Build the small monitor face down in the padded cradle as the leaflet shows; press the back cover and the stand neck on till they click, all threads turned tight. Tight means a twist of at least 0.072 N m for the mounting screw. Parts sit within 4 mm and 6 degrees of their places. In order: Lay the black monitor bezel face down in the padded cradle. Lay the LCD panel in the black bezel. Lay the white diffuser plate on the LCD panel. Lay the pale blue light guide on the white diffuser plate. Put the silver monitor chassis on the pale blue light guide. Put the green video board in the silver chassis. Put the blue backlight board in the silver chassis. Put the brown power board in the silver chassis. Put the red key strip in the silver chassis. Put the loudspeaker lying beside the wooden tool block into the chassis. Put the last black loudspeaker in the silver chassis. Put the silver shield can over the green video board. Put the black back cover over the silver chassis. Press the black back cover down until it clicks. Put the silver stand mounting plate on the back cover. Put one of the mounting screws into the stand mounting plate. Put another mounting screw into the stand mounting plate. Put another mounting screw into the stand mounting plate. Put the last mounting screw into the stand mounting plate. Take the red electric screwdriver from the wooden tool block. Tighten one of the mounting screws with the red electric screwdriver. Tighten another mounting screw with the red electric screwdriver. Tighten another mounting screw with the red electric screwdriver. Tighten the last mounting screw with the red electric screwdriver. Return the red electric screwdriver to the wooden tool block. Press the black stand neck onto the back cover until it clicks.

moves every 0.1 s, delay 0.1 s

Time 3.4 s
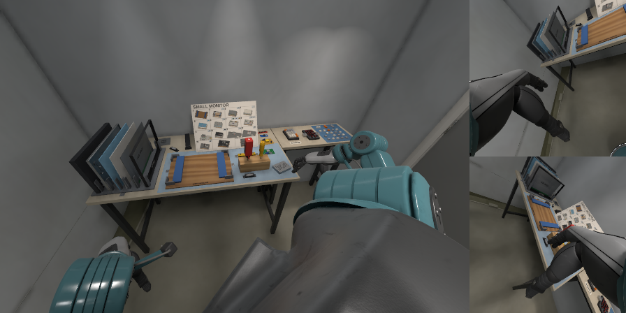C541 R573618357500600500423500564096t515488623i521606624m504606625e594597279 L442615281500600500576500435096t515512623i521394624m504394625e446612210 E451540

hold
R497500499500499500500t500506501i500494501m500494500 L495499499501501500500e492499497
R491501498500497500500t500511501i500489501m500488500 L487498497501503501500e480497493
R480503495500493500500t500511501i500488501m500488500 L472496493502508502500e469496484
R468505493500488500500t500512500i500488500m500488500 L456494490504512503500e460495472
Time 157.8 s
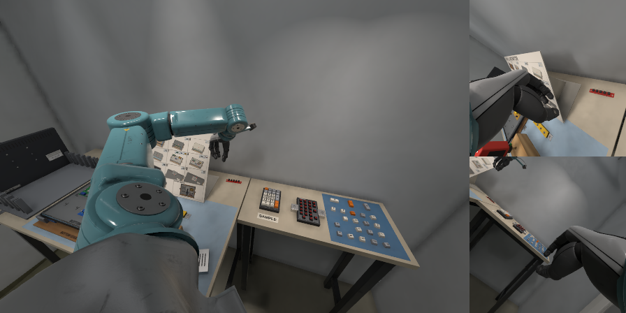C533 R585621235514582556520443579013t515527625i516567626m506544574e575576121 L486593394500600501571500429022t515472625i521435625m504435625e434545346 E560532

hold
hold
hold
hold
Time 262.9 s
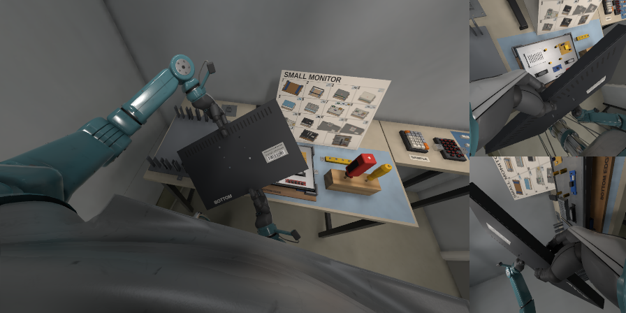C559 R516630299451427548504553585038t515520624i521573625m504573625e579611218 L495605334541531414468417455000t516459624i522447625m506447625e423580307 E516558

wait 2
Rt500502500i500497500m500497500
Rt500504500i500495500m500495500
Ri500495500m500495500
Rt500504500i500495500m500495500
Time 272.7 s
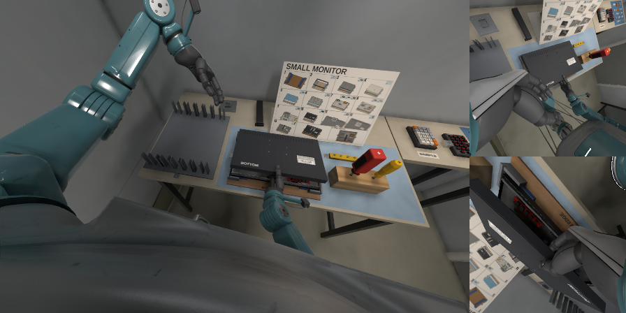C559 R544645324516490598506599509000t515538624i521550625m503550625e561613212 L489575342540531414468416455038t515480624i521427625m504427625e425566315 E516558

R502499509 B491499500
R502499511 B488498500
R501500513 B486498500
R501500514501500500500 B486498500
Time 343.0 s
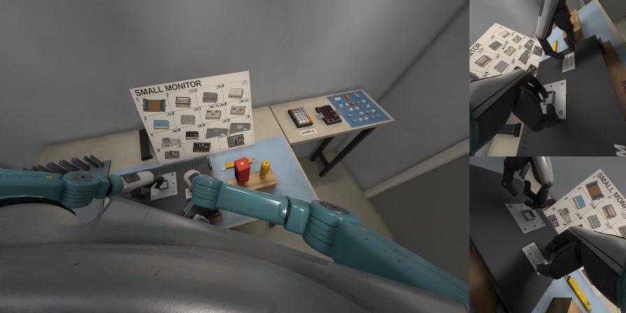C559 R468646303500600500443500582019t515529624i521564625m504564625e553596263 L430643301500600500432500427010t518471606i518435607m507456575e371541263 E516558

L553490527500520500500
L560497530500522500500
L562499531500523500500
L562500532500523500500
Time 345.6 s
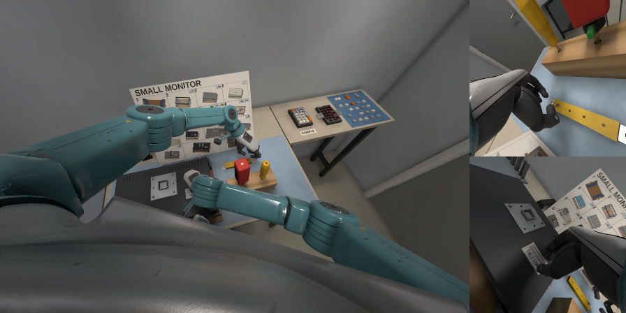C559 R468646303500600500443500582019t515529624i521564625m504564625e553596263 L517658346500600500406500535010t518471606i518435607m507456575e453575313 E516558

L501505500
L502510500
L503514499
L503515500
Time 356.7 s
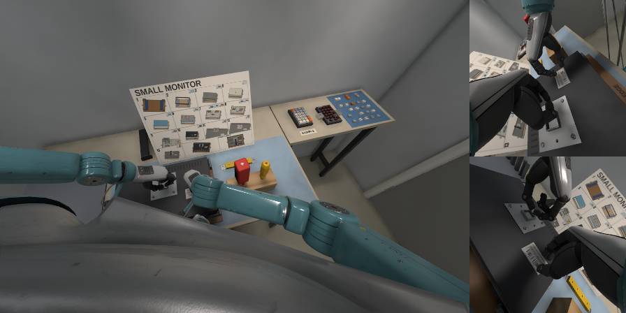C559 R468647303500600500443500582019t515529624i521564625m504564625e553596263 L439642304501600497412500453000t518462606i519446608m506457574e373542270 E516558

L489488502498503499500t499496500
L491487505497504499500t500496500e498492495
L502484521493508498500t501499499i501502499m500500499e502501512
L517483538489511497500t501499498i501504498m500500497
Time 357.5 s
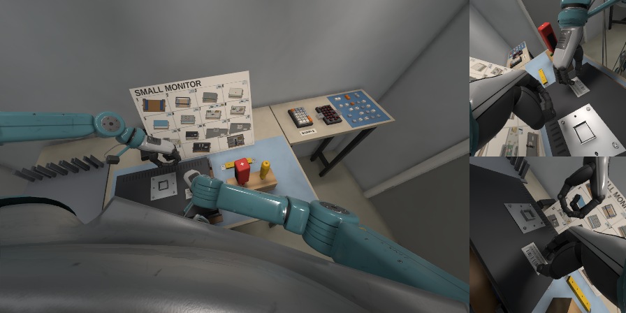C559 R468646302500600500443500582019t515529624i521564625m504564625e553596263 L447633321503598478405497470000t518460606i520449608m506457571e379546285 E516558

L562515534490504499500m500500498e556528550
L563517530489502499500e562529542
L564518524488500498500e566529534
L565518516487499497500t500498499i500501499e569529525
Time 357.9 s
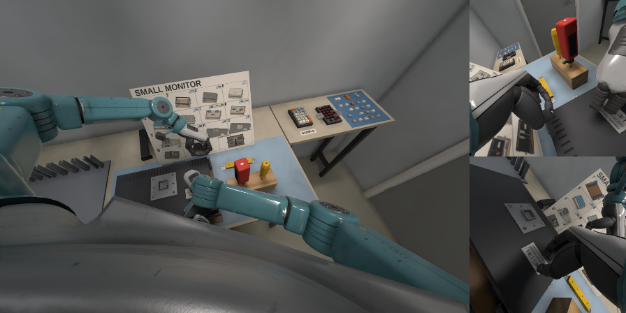C559 R468647303500600500443500582019t515529624i521564625m504564625e553596263 L473639335504592462403495477000t517460606i520449608m506456569e403559307 E516558

L561514498484495496500e557527513
L554510480481491495500e538523502
L535504468482489495500
L518499465486490496500
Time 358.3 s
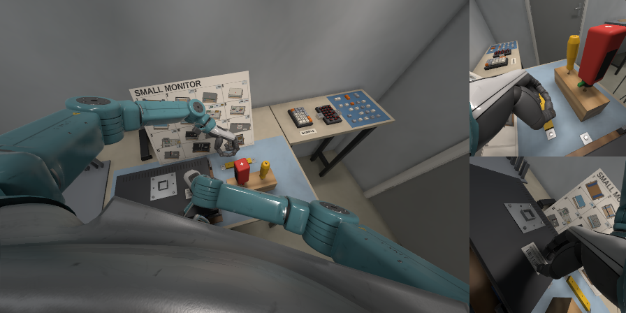C559 R468647303500600500443500582019t515529624i521564625m504564625e552596263 L499644334512580441404494472000t517460606i519449608m506456569e427570314 E516558

L506498477493493497500
L501499491
Lt500499499
L500500500
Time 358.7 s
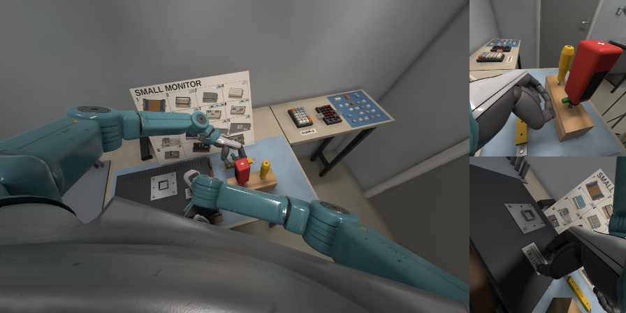C559 R468646303500600500443500582019t515529624i521564625m504564625e553596263 L504643324522571433407494464000t517460606i519449608m506456569e423573311 E516558

hold
L500501497
L502503494
L503504490
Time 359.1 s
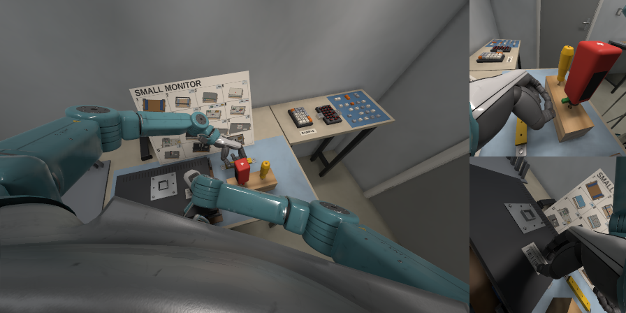C559 R468646303500600500443500582019t515529624i521564625m504564625e553596263 L504643324522571433407494464000t517461606i519449608m506456569e423573311 E516558

L504504488
L503503490
L503502492
L502501494
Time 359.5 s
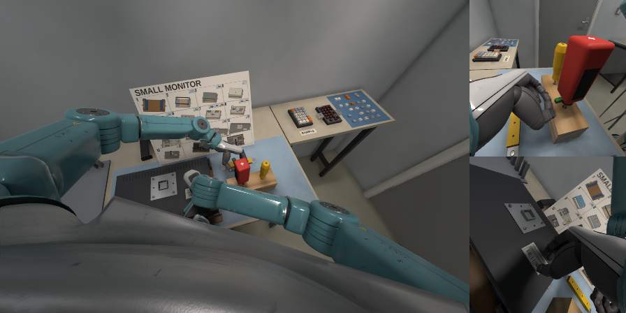C559 R468646303500600500443500582019t515529624i521564625m504564625e553596263 L506645320522571433407494464000t517461606i519449608m506456569e422574310 E516558

L502500494
L502500494
L503500493
L503500494
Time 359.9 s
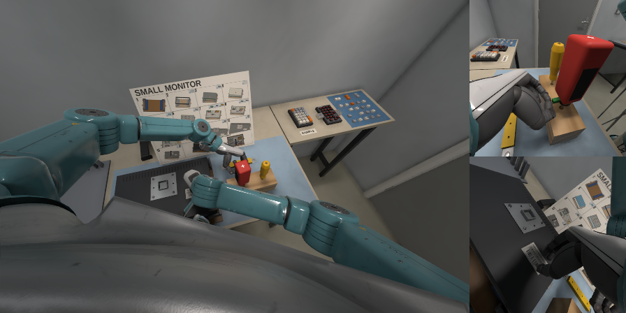C559 R468646303500600500443500582019t515529624i521564625m504564625e553596263 L507645317522571433407494463000t517461606i519449607m506456569e422574310 E516558

L502500495
L501500497
hold
hold
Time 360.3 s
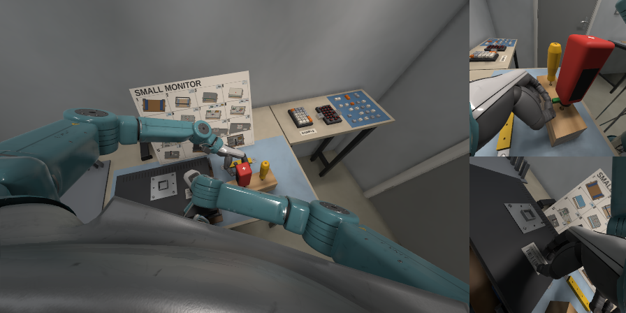C559 R468646303500600500443500582019t515529624i521564625m504564625e553596263 L507645315522571433407494463000t517461606i519449607m506456568e421574310 E516558

R500494500t500498500i500503500m500502500 L499500502
R500485500500501500500t500492500i500508500m500508500 L498499505
R500471500500502500500t500487500i500514500m500513500 L497499508
R500459500500502500500t500483500i500517500m500517500e500489512 L497499509
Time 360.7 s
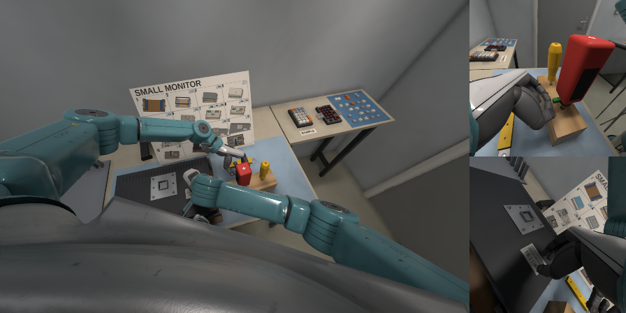C559 R468644303500600500443500582024t515527625i521567625m504567626e553596264 L507645316522571433407494464000t517461606i519449607m506456568e421574310 E516558

R500447500500502500500t500485500i500514500m500514500e500478524
R500439500500503500500e500466533
R503438500500504500500e500461534
R509443501500504499500e505457533
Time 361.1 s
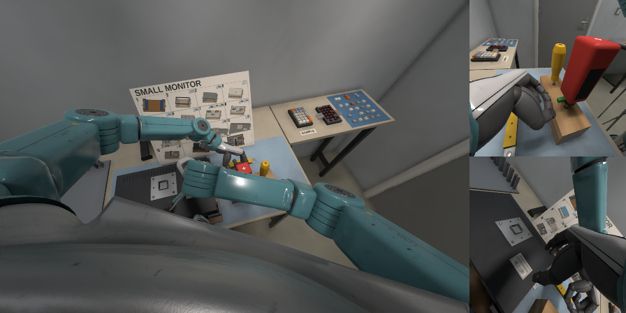C559 R468623303499600500447499585059t515510625i521584625m504584626e553588272 L506645318522571433407494464000t517461606i519449607m506456568e422574310 E516558

R525459502500505499500e521459529
R542476504500507500500e538466520
R557490506500509500500e552479508
R564497507500509500500e557491497
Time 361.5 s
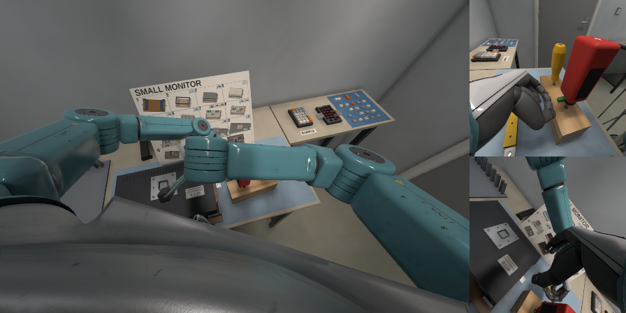C559 R478605304500600501453498588062t515508625i521585625m504585626e562572284 L506645318522571433407494464000t517461606i519449607m506456568e422574310 E516558

R565500507500509500500e558498489
R560502507500508499500
R541506505500505499500
R519509502
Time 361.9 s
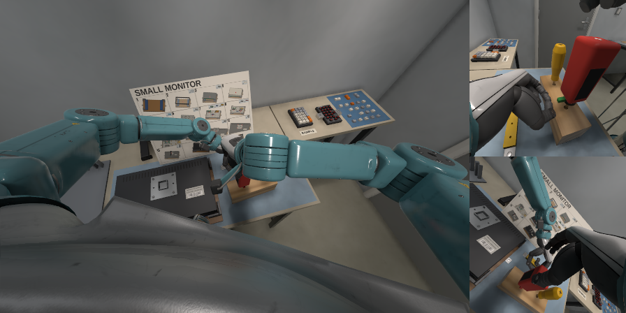C559 R504604307499600502465498594062t515508625i521585625m504585626e585569280 L506645318522571433407494464000t517461606i519449607m506456568e422574310 E516558

R505507500
hold
R500500500500501500500
R500500500
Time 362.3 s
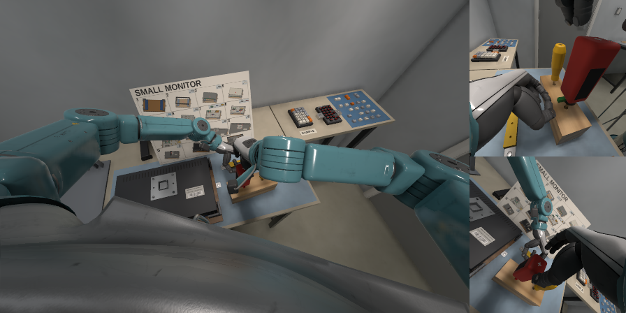C559 R509606307500600502466498594062t515508625i521585625m504585626e590570278 L506645318522571433407494464000t517461606i519449607m506456568e422574310 E516558

hold
hold
hold
R500507500
R500515499500501500500
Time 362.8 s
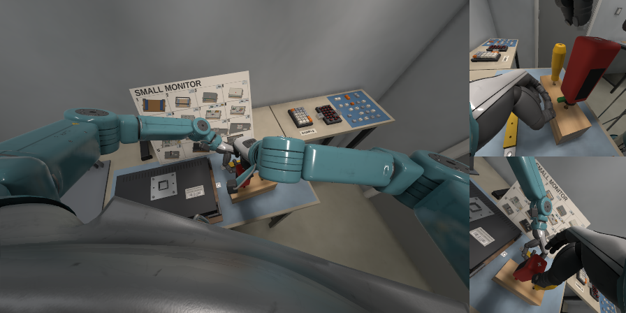C559 R509607307500600502467498594062t515508625i521585625m504585626e590570278 L506645318522571433407494464000t517461606i519449607m506456568e422574310 E516558

R500523499
R500528500
R500529500
R500528499e500509494
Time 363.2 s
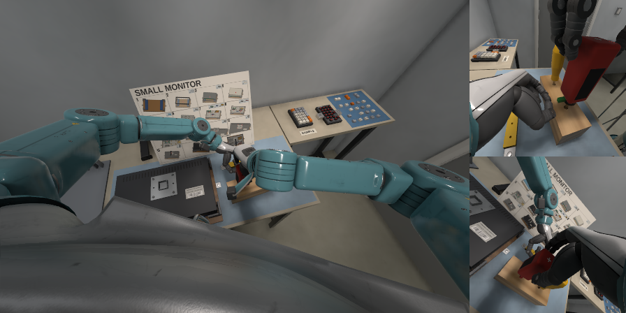C559 R509617307500600502468498595062t515508625i521585625m504585626e590575275 L506645318522571433407494464000t517461606i519449607m506456568e422574310 E516558

R500522500500500500500
R500514501
R500507500
hold
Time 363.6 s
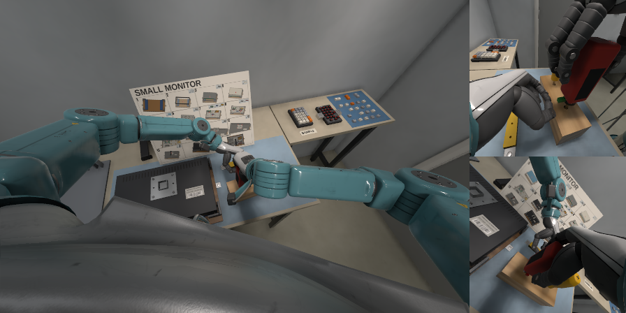C559 R508625307500600502468498595062t515508625i521585625m504585626e590578273 L506645318522571433407494464000t517461606i519449607m506456568e422574310 E516558

hold
Rt500503500i500497500m500497500
Rt500505500i500494500m500495500
Rm500495500
Rt500504500i500495500m500495500
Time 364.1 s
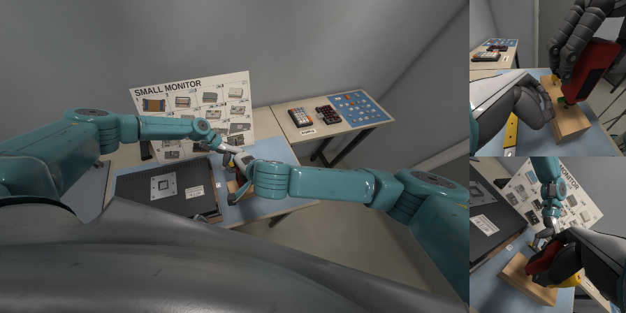C559 R508625307500600502468498595055t515511625i521581625m504582626e590578273 L506645318522571433407494464000t517461606i519449607m506456568e422574310 E516558

Rt500504500i500495500m500495500
Rt500504500i500495500m500495500
Rt500504500i500495500m500495500
Rt500504500i500495500m500495500
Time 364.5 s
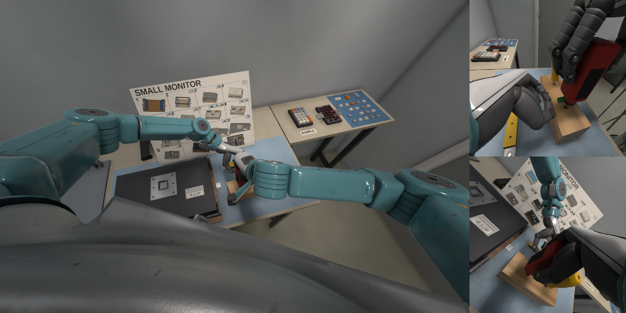C559 R508625307500600502468498595045t515515625i521575625m504576626e590578273 L506645318522571433407494464000t517461606i519449607m506456568e422574310 E516558

Rt500505500i500501500m500494500
Rt500505500m500500499
Rt500505500
Rt500505499i500495500m500496499
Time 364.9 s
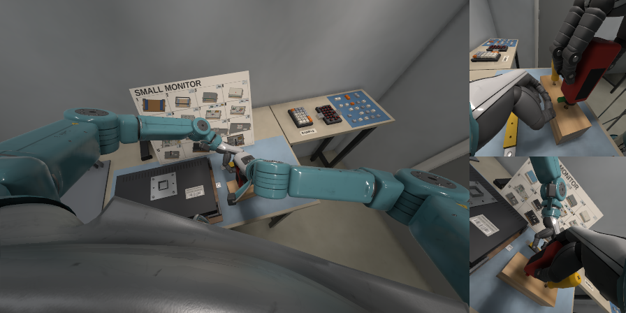C559 R508625307500600502468498595040t515520625i521575625m504574626e590578273 L506645318522571433407494464000t517461606i519449607m506456568e422574310 E516558

Rt501515497i500487498m500490498
Rt502525493i499481496m500486497
Rt502527492i499481495m500487496
Rt502529491i499481495m500487496 L500500500
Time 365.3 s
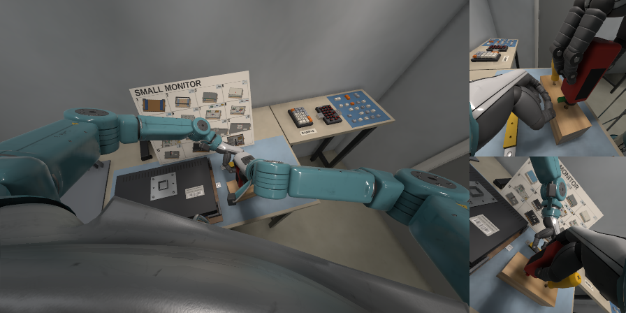C559 R508625307500600502468498595036t515521624i521572625m504573625e590578273 L506645318522571433407494464000t517461606i519449607m506456568e422574310 E516558

hold
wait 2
L502501498
L503501495
L504501493
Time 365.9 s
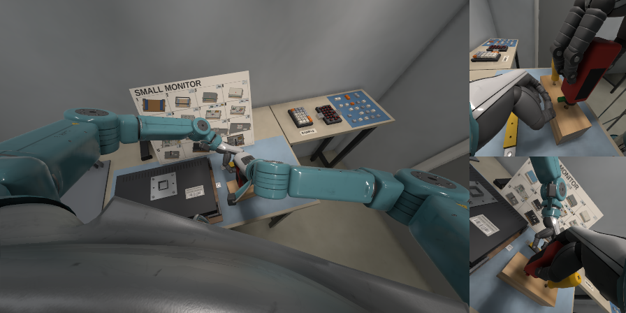C559 R508625307500600502468498595036t515522624i521573625m504573625e590578273 L506645318522571433407494464000t517461606i519449607m506456568e422574310 E516558

L504500492
L503500493
L502500495e501497502
L502500494t501498499
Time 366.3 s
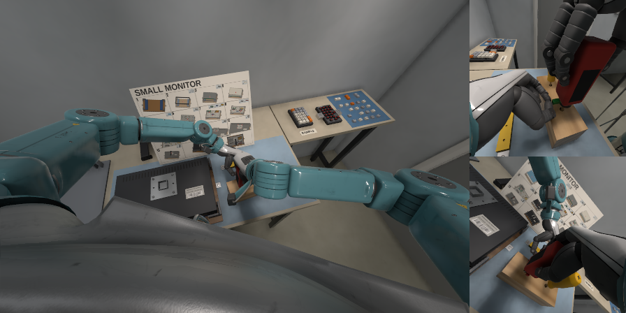C559 R508625307500600502468498595036t515522624i521573625m504573625e590578273 L508645315522571433407494463000t517461606i519449607m506456568e422574310 E516558

L503500493t501498500i501503499
L502500493t502497499i501503498m500499498
L501500495t501498500i500502499
L501500496m500500499
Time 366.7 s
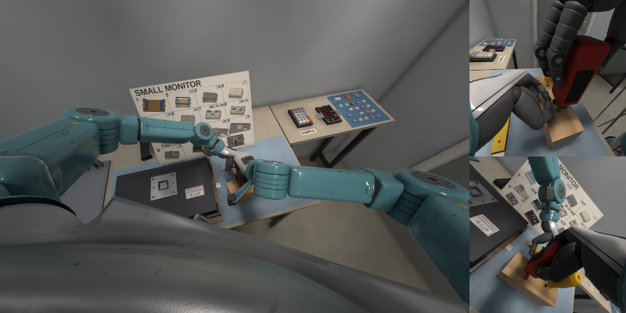C559 R508625307500600502468498595036t515522624i521572625m504573625e590578273 L509645313522571433407494464000t517460606i520449608m506456568e422574310 E516558

L502500496t501497499i500503499
L501500496t501496499i500504498m500500499
Li501504498m500500498
hold
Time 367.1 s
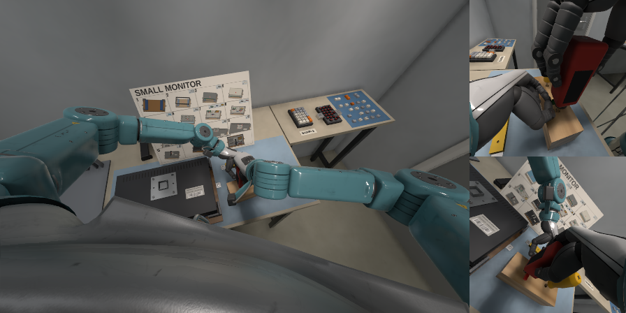C559 R509625307500600502468498595036t515521624i521572625m504572625e590578273 L509645313522571433407494463000t516460605i519449608m506456567e421573310 E516558

hold
L500499502
L498498507
L494496516
L489494522501499501500m500499499
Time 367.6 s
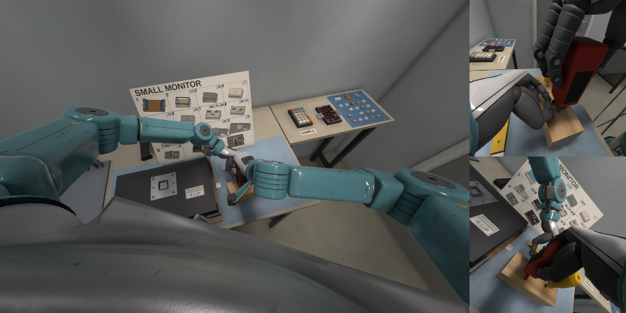C559 R509625307500600502468498595036t515521624i521572625m504572625e590578273 L509645314522571433407494464000t517459606i520449608m506456565e421573310 E516558

R500496500 L479489520506496505500
R500491500t500529491m501488497 L469484514511493510500
R500482500 L463481510514491512500e464452503
R499474500 L461481508515490513500
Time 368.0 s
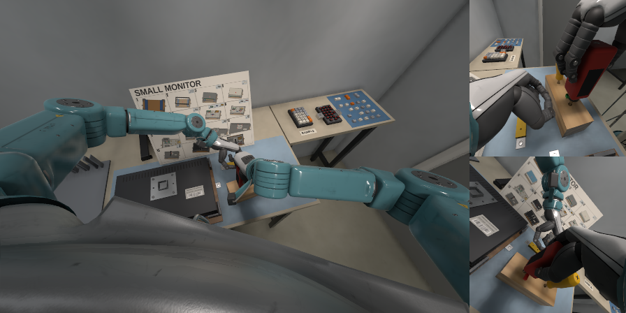C559 R509624307500600502468498595036t515521624i521572625m504572626e590578273 L500641321520578440410491458000t517459606i520449608m506455564e414566311 E516558

R500469500 L462481507515490513500
R500469500 L466482506513490511500t501499500i500502499m500501501e478460494
R500470500 L474486504510493508500m500501502e481480490
R499472499 L483492503507495506500t501500499m500501503
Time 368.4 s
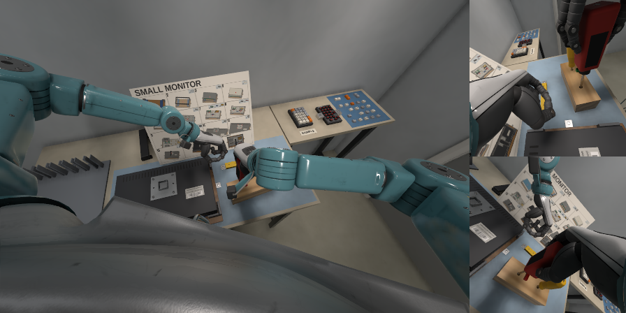C559 R509612307500600502468498595036t513521624i521572625m504573626e590573276 L484633325512591461419486443000t517459606i520449608m506455564e403545311 E516558

R499477500 L491496503i500501498
R500485500t503529491 Lm500500502
R501493501 L500500500500500501500
R500497500
